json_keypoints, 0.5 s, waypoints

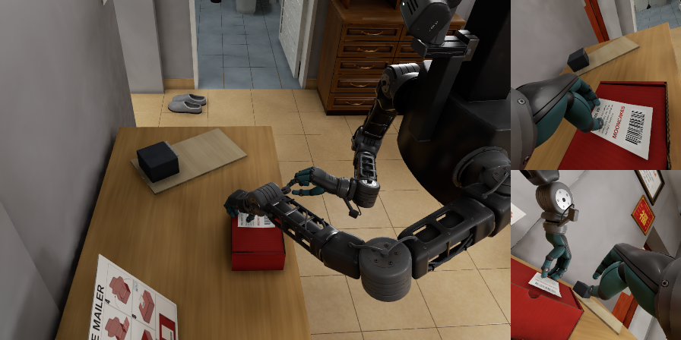R 395 -99 153, 78 -31 -54, 51 -20 84, 7, tips 15 31 124, 15 63 126, 7 44 74, -10 40 66. L 555 -62 95, -7 -13 -99, -56 82 -7, 28, tips 13 -27 124, 21 -69 126, 4 -72 126, -13 -70 121. Base. Camera 710 764 1017, -16 -73 -66, -98 18 5
{"right": {"points": [301.4, -61.9, 218.4, 387.9, -96.4, 141.6, 401.8, -101.8, 164.5], "thumb": [14.8, 30.9, 124.3], "index": [15.4, 63.0, 125.7], "middle": [6.6, 43.6, 74.3], "ring": [-9.9, 40.0, 65.8]}, "left": {"points": [563.3, -46.9, 213.3, 541.2, -42.2, 92.9, 568.4, -82.1, 96.1], "thumb": [12.6, -27.0, 123.6], "index": [21.2, -69.1, 125.6], "middle": [4.1, -71.7, 125.7], "ring": [-12.6, -70.0, 121.4]}, "base": [0.0, 0.0, 0.000]}

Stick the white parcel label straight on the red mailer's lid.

{"right": {"points": [299.8, -60.8, 217.7, 386.3, -95.1, 140.7, 400.5, -100.8, 164.2], "thumb": [14.6, 30.9, 124.2], "index": [16.2, 62.1, 125.9], "middle": [6.5, 43.7, 73.7], "ring": [-9.9, 39.9, 65.9]}, "left": {"points": [561.2, -43.9, 201.5, 536.5, -37.1, 81.7, 564.6, -77.9, 83.8], "thumb": [18.0, -22.2, 125.0], "index": [21.1, -69.3, 125.6], "middle": [3.3, -65.3, 125.6], "ring": [-12.7, -69.8, 122.0]}, "base": [-0.4, 0.1, 0.000]}
